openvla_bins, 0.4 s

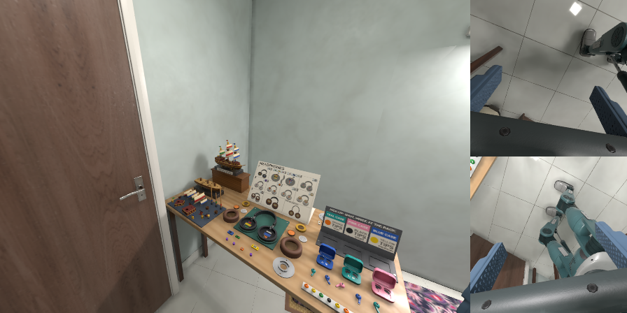R 370 248 182, -16 96 24, 33 28 -90, 110. L -411 548 208, -2 95 30, 98 7 -17, 110. Base. Head 10 18. Camera 662, 0 -95 -31

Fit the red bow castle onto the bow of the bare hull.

128 128 128 128 128 128 255 128 128 128 128 128 128 255 143 134 133 128 128
